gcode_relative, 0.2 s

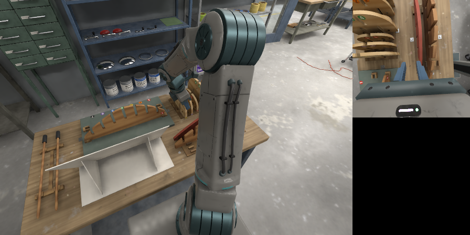R 509 -162 1064, 1 -35 -94, -100 -2 0, 28. Base. Camera -4 118 1610, 62 -28 -74, -41 -91 0

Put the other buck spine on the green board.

G91 G1 X-21.2 Y-40.1 Z-2.7
